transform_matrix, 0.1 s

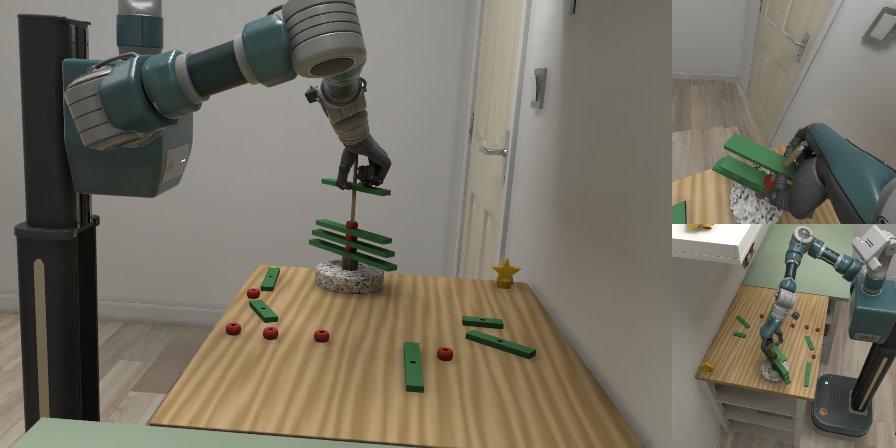R 417 197 194, -18 19 -96, 72 69 0, 10, tips 17 28 106, 18 63 108, 7 44 67, -10 42 59, -22 40 54. Base. Camera 450 -1143 409, -5 98 -21, 100 6 5
matrix: -0.665 0.724 -0.185 0.417 0.697 0.690 0.194 0.197 0.268 0.000 -0.963 0.194; gripper: 0.010; thumb: 0.017 0.028 0.106; index: 0.018 0.063 0.108; middle: 0.007 0.044 0.067; ring: -0.010 0.042 0.059; little: -0.022 0.040 0.054
base: 0.000 0.000 0.000

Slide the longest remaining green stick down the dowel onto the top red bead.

matrix: -0.665 0.724 -0.184 0.417 0.698 0.690 0.194 0.197 0.267 0.001 -0.964 0.154; gripper: 0.008; thumb: 0.017 0.029 0.106; index: 0.019 0.059 0.106; little: -0.021 0.041 0.054
